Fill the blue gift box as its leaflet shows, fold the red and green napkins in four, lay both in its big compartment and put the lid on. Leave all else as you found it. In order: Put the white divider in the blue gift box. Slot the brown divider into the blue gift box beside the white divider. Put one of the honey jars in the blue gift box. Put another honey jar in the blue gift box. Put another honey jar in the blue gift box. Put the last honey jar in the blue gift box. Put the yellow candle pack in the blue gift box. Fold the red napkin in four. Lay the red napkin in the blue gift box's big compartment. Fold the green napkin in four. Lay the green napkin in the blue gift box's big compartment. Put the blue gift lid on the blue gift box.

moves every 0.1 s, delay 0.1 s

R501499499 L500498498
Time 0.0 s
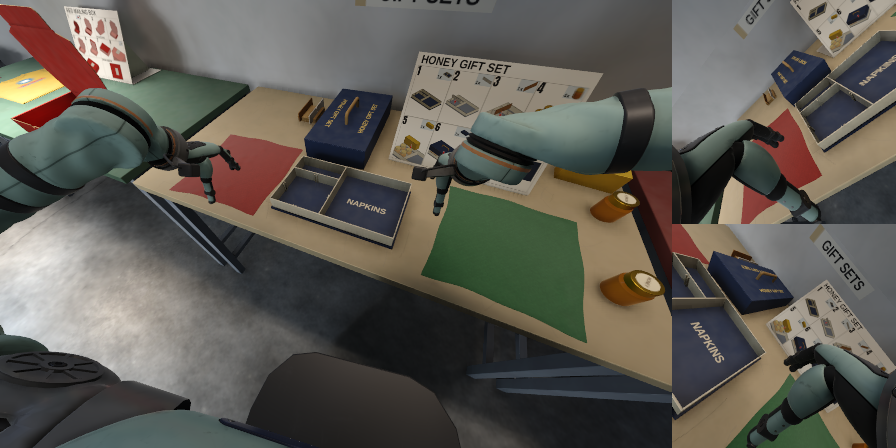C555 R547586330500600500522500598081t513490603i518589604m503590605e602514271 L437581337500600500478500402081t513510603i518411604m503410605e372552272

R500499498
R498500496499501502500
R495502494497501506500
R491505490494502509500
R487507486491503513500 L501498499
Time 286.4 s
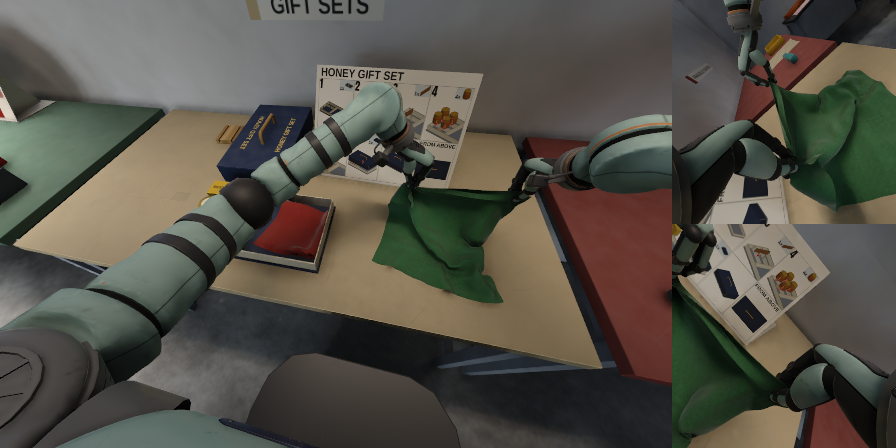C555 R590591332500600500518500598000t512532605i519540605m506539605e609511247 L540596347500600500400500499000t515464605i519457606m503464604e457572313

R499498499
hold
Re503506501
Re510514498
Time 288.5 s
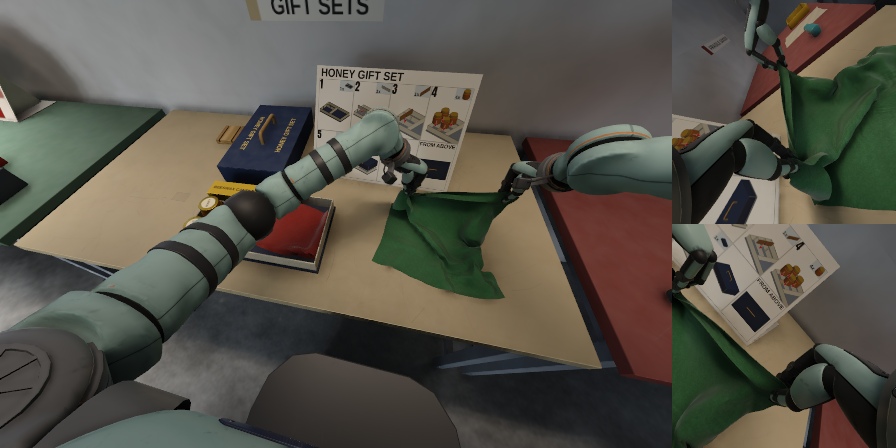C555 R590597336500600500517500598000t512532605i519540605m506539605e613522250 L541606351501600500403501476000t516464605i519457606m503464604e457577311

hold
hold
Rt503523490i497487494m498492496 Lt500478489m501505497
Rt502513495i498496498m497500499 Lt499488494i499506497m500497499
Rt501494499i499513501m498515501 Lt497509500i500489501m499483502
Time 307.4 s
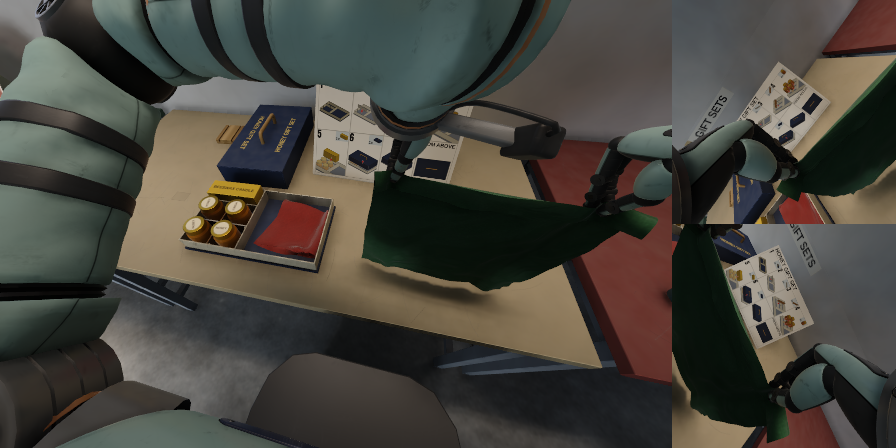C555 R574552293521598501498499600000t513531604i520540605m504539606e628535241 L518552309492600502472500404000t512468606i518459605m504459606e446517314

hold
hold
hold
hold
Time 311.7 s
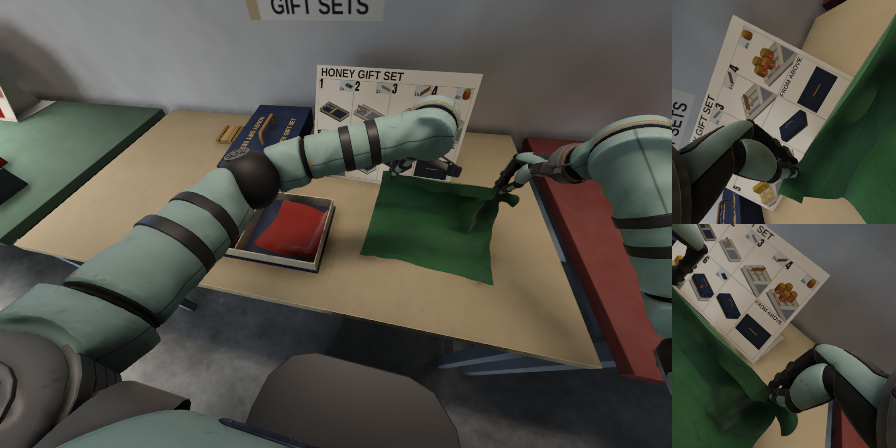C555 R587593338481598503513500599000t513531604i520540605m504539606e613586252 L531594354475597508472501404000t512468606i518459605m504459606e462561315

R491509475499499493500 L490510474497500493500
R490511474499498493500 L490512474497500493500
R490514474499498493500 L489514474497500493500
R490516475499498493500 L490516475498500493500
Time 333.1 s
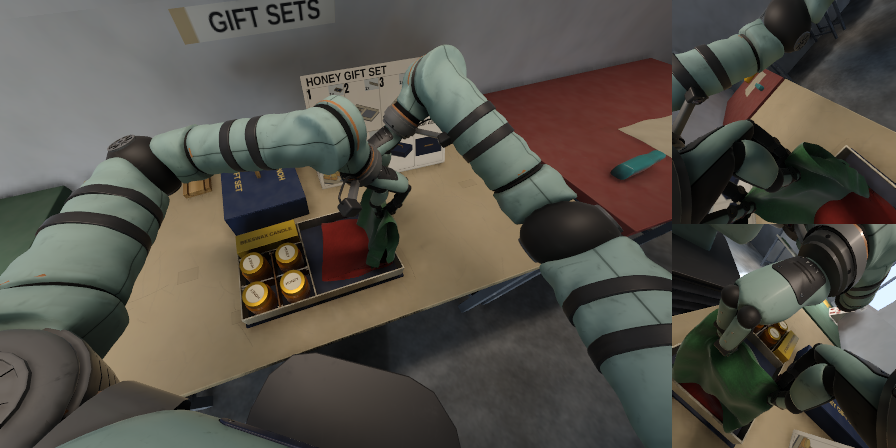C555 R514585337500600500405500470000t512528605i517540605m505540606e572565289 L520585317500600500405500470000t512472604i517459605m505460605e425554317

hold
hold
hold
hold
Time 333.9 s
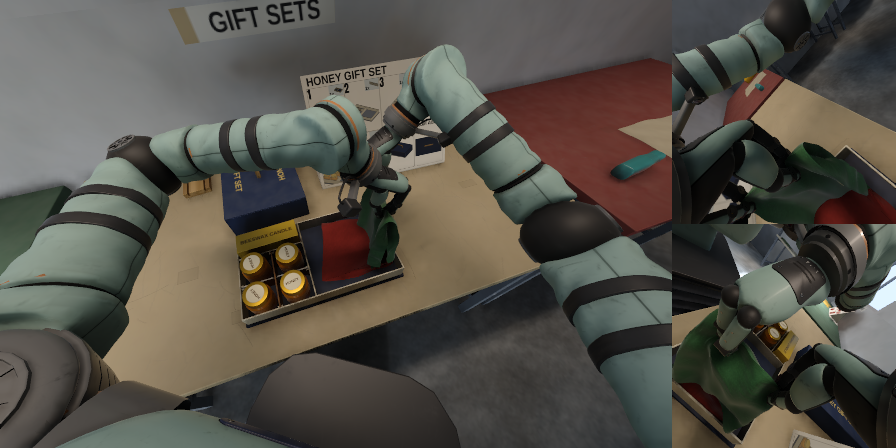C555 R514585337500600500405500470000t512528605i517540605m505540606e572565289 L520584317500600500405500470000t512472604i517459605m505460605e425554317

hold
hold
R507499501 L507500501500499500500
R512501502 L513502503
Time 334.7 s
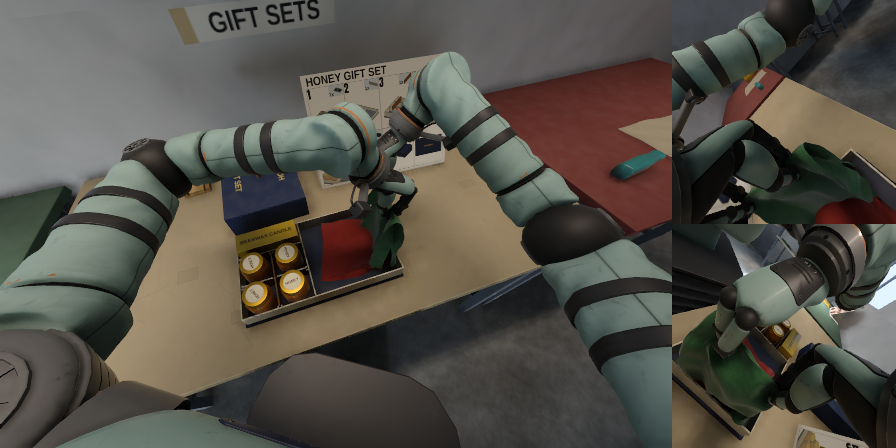C555 R516589338500600499405500470000t512528605i517540605m505540606e572567288 L523589318500600500405500469000t512472604i517459605m505460605e427557317

R476513491 L476514491
R469513489 L469513489
R467515488 L467515488
R469517488 L469518489
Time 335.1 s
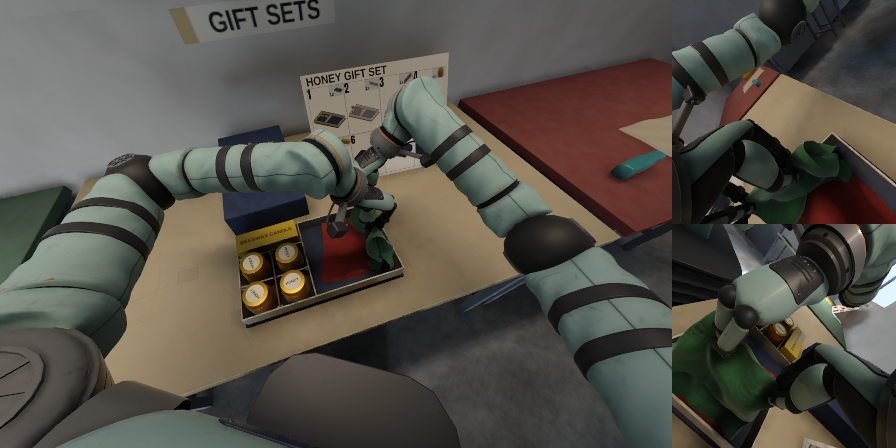C555 R505596334501600499405501470000t512528605i517540605m505540606e566572288 L512596314501600500405501469000t512472604i517459605m505460605e414561312

R471520489 L471521490
R473522490 L472522490e472514481
R475521491 L475521490e475513481
R478520491 L477520491e478510482
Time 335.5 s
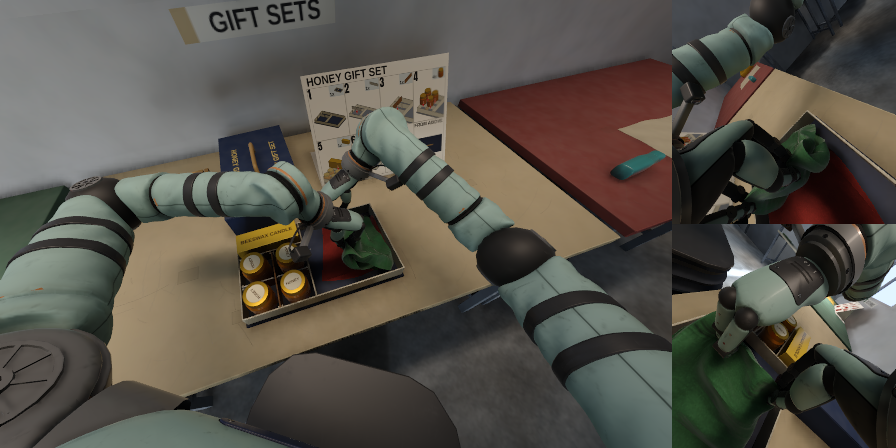C555 R494604331501600499405501470000t512528605i517540605m505540606e560577287 L500604311501600500405501469000t512472604i517459605m505460605e404566306

R481519491 L479520492
R482517492 L482518493500500501500
R485515494 L485515494
R489512495 L488512495
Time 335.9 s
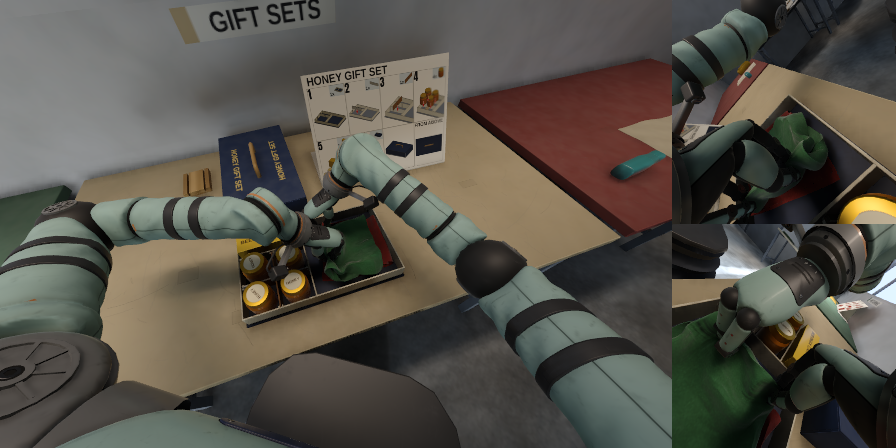C555 R485613327501600499405501470000t512528605i517540605m505540606e554581285 L491613308500600500405500469000t512472604i517459605m505460605e395569298

R494506496 L494506496
L499501498
hold
hold
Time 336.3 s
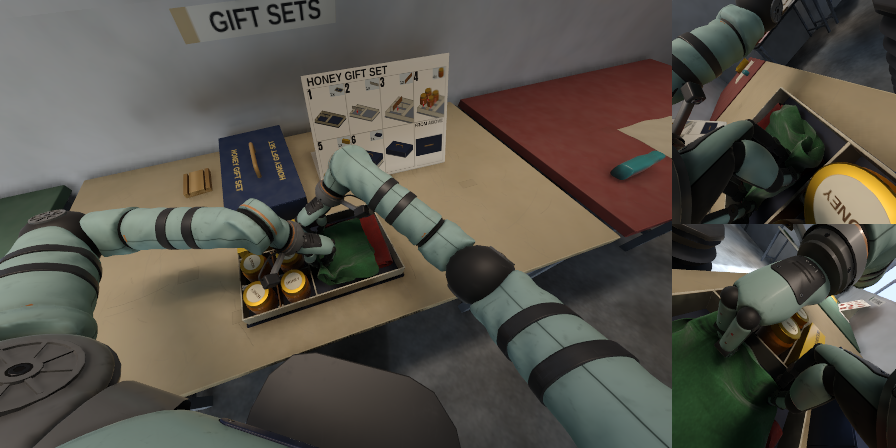C555 R481617326501600500405501470000t512528605i517540605m505540606e551583284 L488617307500600500405500469000t512472604i517459605m505460605e392570295

hold
hold
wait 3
R501498499t502521492i499490495m499495497 L502498499t502482494i500508496m499506497
R502498500t501511496i500502500m499504499 L503498499t501491497i500499499m499497499
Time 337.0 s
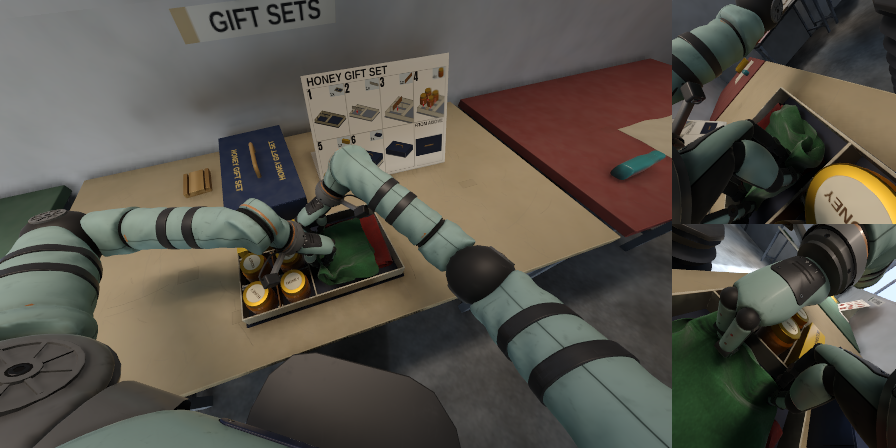C555 R481617326501600500405501470000t512528605i517540605m505540606e551583284 L488617307500600500405500469000t512472604i517459605m505460605e392570295

Rt500499499i501512501m499513501 L503498499t501502499i500487501m499487500
R503497499t500493499i500515501m500515500 L502498500t500506500i500484501m501485500
Rt500490500i500516500m500514500 L502497500t500509501i500486500m501486500
R502495499t500493500i500508499m500510499 L502495499t500506501i500493500m500493500
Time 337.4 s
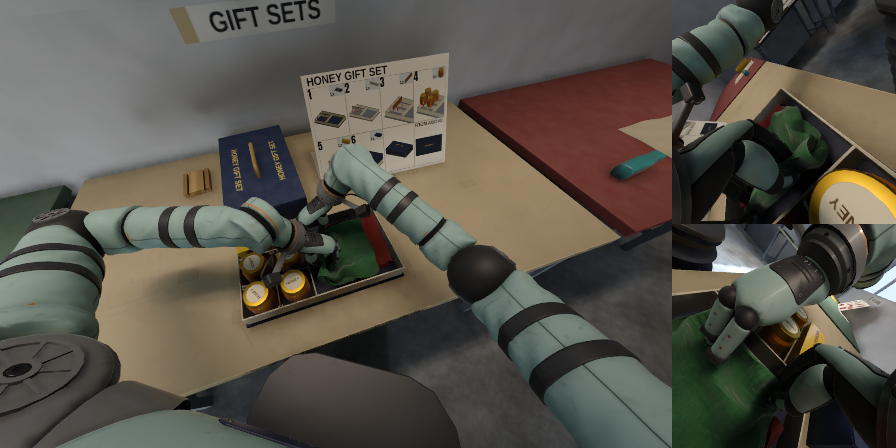C555 R482617327501600500405501470013t512526604i518552606m503552605e552583284 L488617307500600500405500469014t513474604i518447605m503448605e393570296

R501488499i500503499m500507499 L501489499i500498500
R500480498m500505500 L500481499
R501477498m500501500 L500478498i500501500
R501479499m500498501e498493503 L501479498
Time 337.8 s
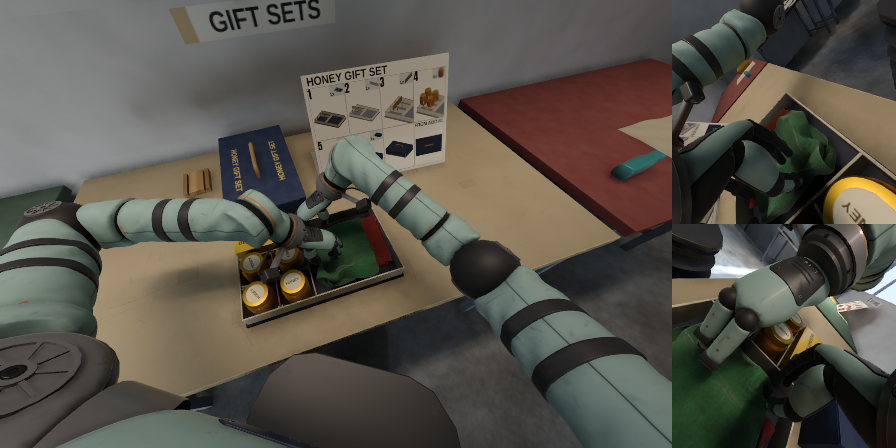C555 R482611327501600500405501470024t513522604i518557605m503560605e552581285 L489611307500600500405500469023t513478605i518443605m503443605e393567297

R501487499t500501500m500497500 L501487499
Rm500497500
L501498499
hold
hold
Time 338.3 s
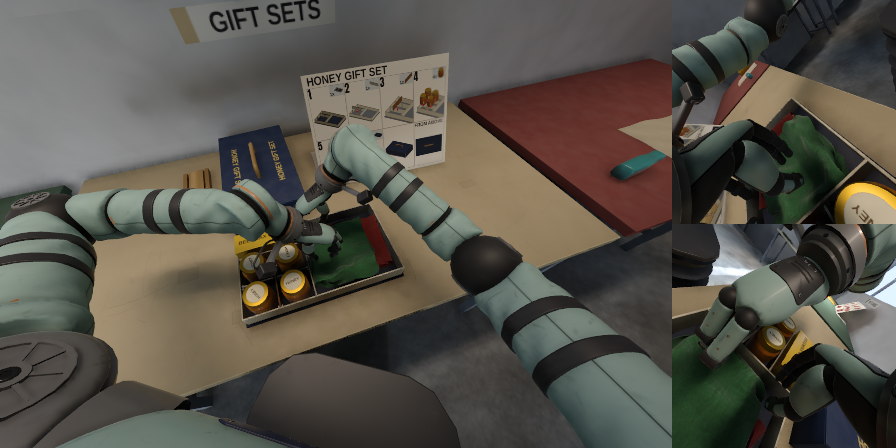C555 R482607327501600500405501470022t513522604i518557605m504556605e552579286 L489607307500600500405500469023t513478605i518443605m503443605e393564298

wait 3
R502498498
hold
R501498499
hold
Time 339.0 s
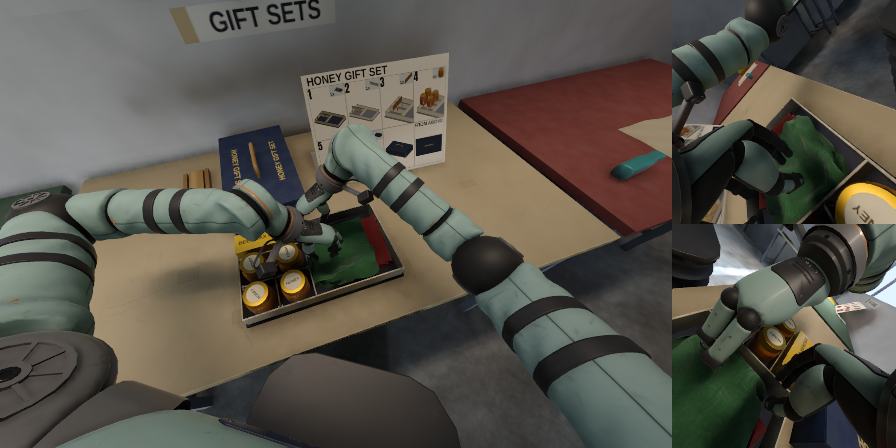C555 R483607327501600500405501470022t513522604i518557605m504556605e553579286 L489607307500600500405500469023t513478605i518443605m503443605e393564298

R503493498500501500500 Lt500505500i500494500m500494500
R508485497500504500500 Lt500509500i500491500m500491500
R516483495500509501500e524498501 Lt500508500
R525488494500515501500e538500499
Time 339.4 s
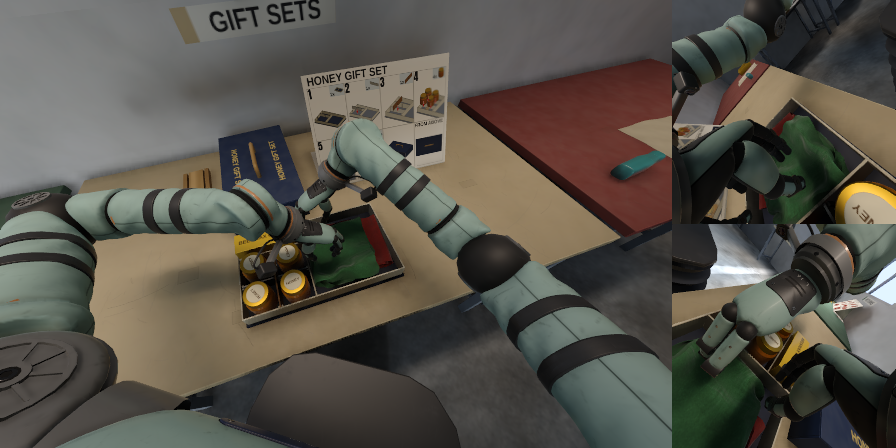C555 R485603326501600500403501474022t513522604i518557605m504556605e555579286 L489607307500600500405500469034t513484605i518437605m503437605e393564298

R530493493500518500500
R531495492500518500500
R531495492500518500500
R531495492499518500500
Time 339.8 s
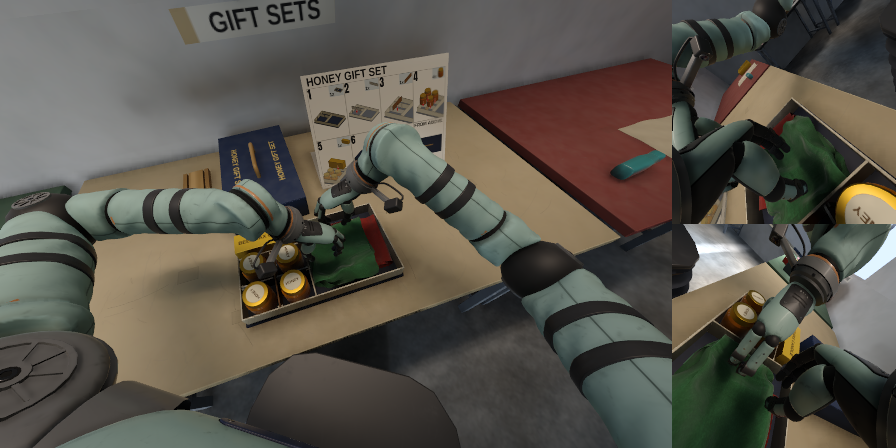C555 R497601324500600500400500501022t513522604i518557605m504556605e572580284 L489607307500600500405500469040t513487605i518434605m503434605e393564298

R531495493499518500500 L500492499
R531496493500519500500 L501479499
R531495493500519500500 L498468504
R531495493500518500500e526502484 L492462512
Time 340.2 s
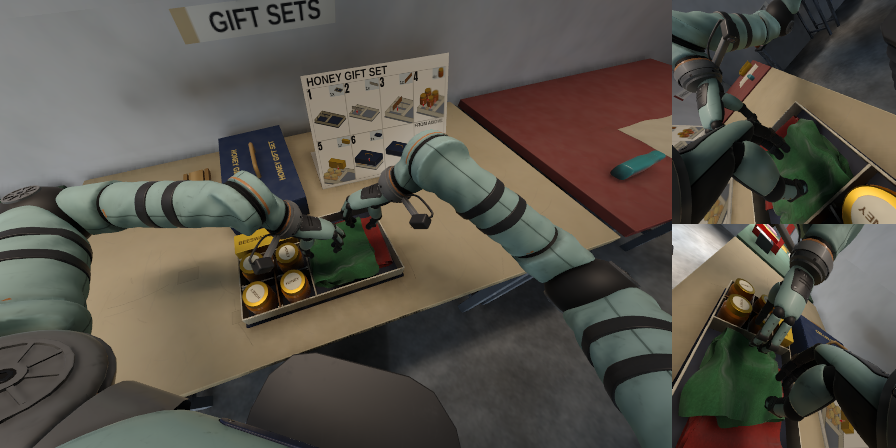C555 R511599321500600500404500529022t513522604i518557605m503556605e587582278 L488601307500600500405500469040t513487605i518434605m503434605e393561299

R531495492500518500500e525502483 L484468524
R531495493500518500500e525499483 L476482535
R530495493499518500500e524497483 L472493542500499500500
R530495493499519500500e523496483 L471498544
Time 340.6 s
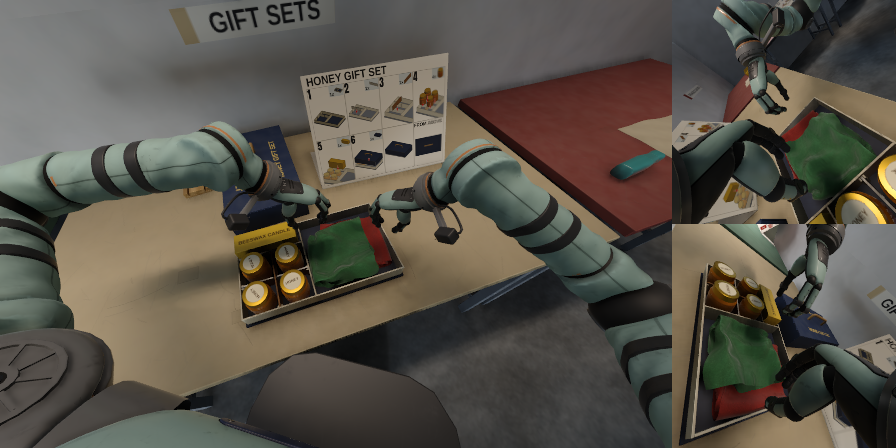C555 R524598318500600500416499555022t513522604i518557605m503556605e599582270 L480591320500600500405500469040t513487605i518434605m503434605e388550296

R531495493500519500500e522495482 L470499544500499500500
R531495493500518499500e521494482 L470498544
R530495493500518499500 L471497544
R530495493500518500500 L471498543
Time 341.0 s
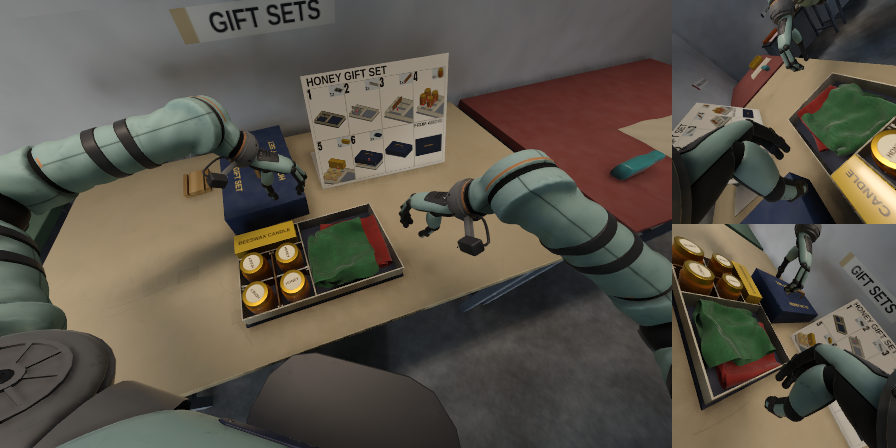C555 R538596315500600500435500576022t513522604i518557605m503556605e609580262 L467591340501600499405500468040t513487605i518434605m503434605e385549292

R531495492500519500500 L471499543501499501500
R531495492500519500500 L471499543
R530495493499518500500e513496482 L471498544
R530495493499518500500e511498483 L471498544501499500500
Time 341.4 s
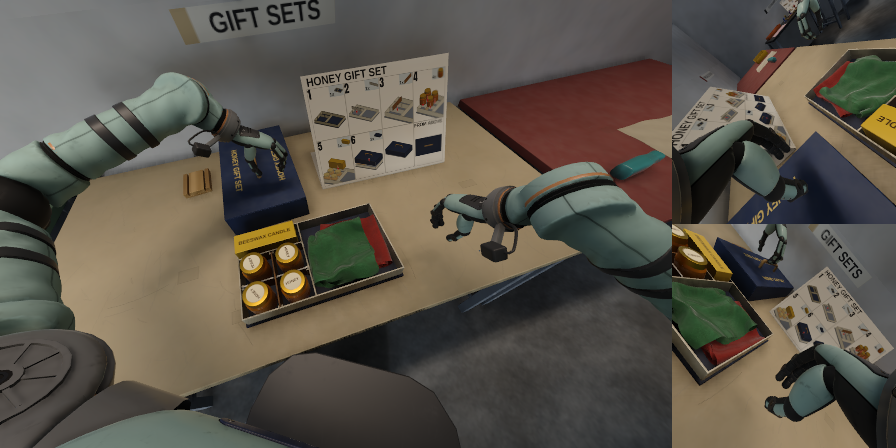C555 R551594313499600500460499592022t513522604i518557605m503556605e618576253 L454590360501600499405500467040t513487605i518434605m503434605e387551295

R530495493500518500500e512493482 L472499543
R530495493500518499500e512489483 L472498543
R526496494500516499500 L476497537
R520497495500512500500 L482499528501499502500
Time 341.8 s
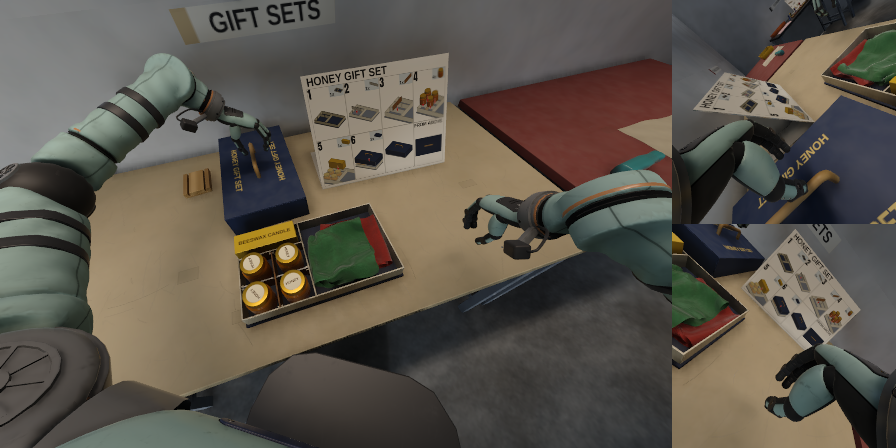C555 R564593310499600500486500599022t513522604i518557605m503556605e623573244 L441590379502600499406502467040t513487605i518434605m503434605e396554303

R513497496500508500500 L489499517
L496499506
R501498498
hold
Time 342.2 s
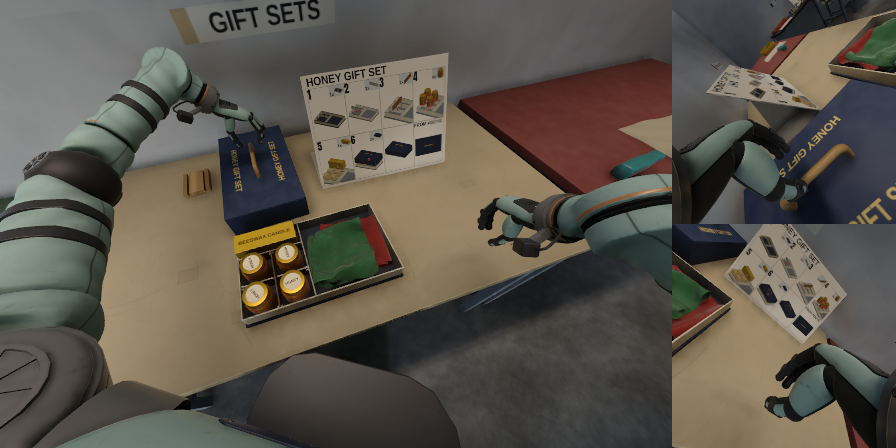C555 R569592309499600500496500600022t513522604i518557605m503556605e626570240 L436590386501600500406501466040t513487605i518434605m503434605e404553308

hold
hold
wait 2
R499499499
hold
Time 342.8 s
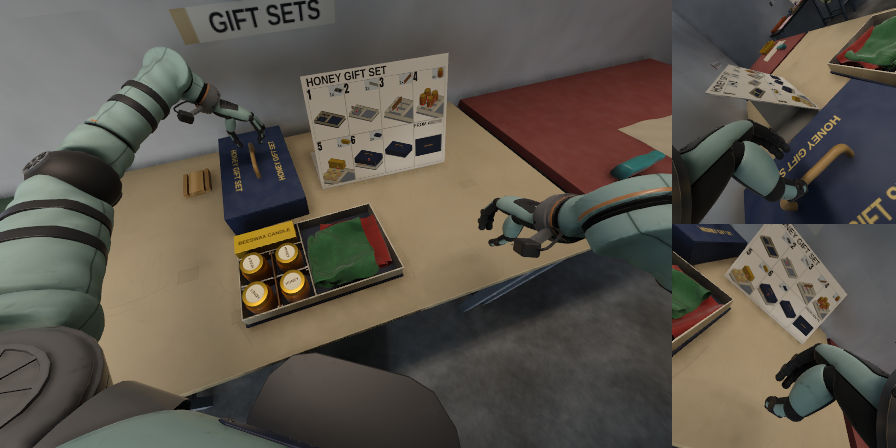C555 R569592309500600500496500600022t513522604i518557605m503556605e626570240 L437590386500600500406500466040t513487605i518434605m503434605e404553308

hold
hold
L499508497t500494500i500505500m500505500
L498518495500501500500
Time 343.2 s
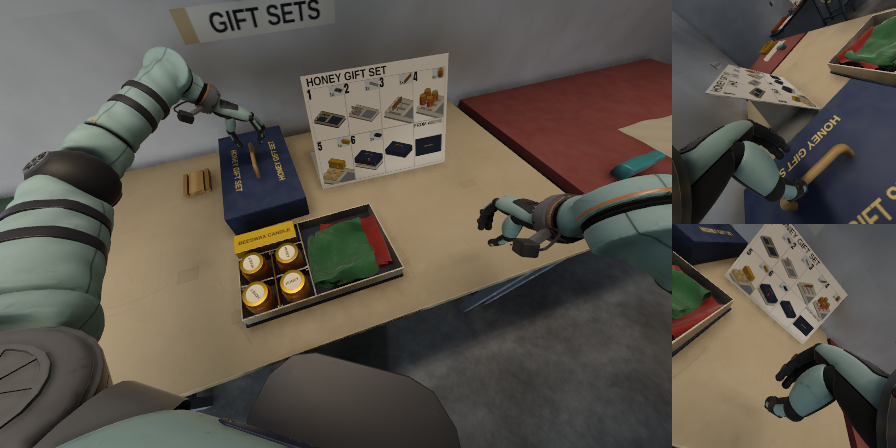C555 R569592309500600500496500600022t513522604i518557605m503556605e626570241 L437591386500600500406500466040t513487605i518434605m503434605e404553308

L498520496t500494500i500505500m500505500
L499518498t500495500i500505500m500505500
L500510499t500496500i500505500m500505500
Lt500496500i500505500m500505500
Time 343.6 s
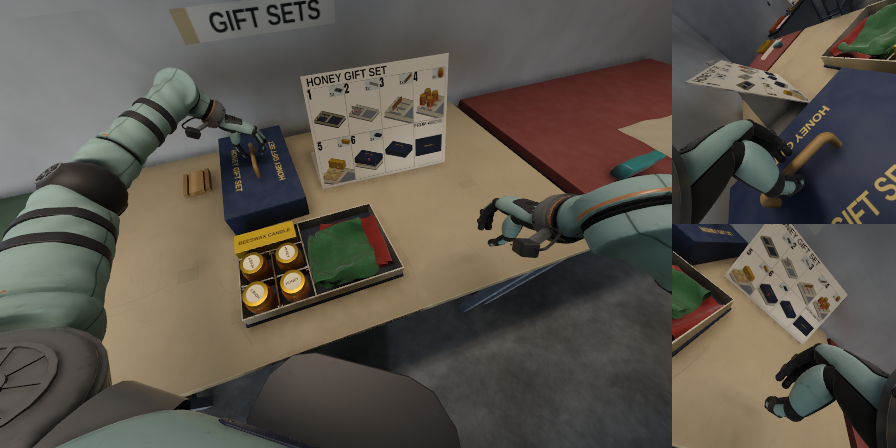C555 R569592309500600500496500600022t513522604i518557605m503556605e626570240 L436599385500600500406500467026t513480605i518441605m503441605e404557307

Lt500495500i500505500m500505500
Li500505500m500505500
Lt500496500i500505500m500505500
Lt500495500i500505500m500505500
